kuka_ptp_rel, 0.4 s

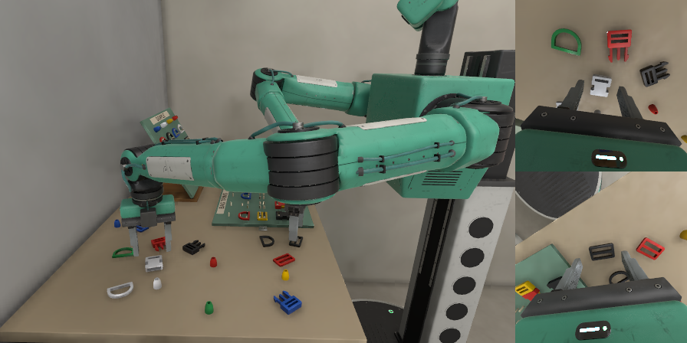R joints 98 -1 -110 108 -88 68 125, 387 114 39, 0 0 -100, 30 95 0, 71. L joints 88 29 -100 67 93 -79 -34, 734 225 43, 0 0 -100, -95 -32 0, 60. Torso joints 575. Base. Camera 493 850 453, 0 -95 -33, -100 -1 2

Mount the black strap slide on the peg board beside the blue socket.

R: PTP_REL {A1 -1.79, A2 -0.98, A3 -1.55, A4 -1.07, A5 -1.84, A6 -0.99, A7 0.48}
